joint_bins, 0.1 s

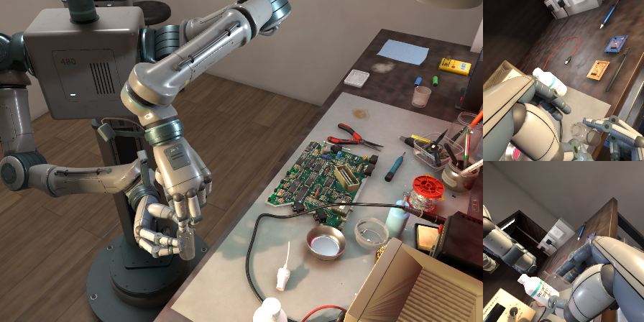R joints 34 0 115 93 -61 57 -35, 557 233 90, 51 86 2, 86 -51 1, 25, tips 15 28 122, 23 67 123, 5 68 123, -8 29 64, -17 31 57. L joints 146 50 43 112 59 85 -121, 556 235 152, 1 -1 -100, -88 -48 0, 36, tips 15 -21 122, 24 -73 123, 6 -73 123, -9 -31 78, -18 -32 70. Torso joints 732. Camera 1054 306 694, -76 6 -65, 7 100 0

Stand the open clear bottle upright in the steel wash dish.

128 128 128 128 128 128 128 25 128 128 128 128 128 128 128 128 128 128 128 128 128 128 128 127 129 127 129 126 126 130 79 128 128 128 128 128 128 128 128 128 128 128 128 128 128 128 128
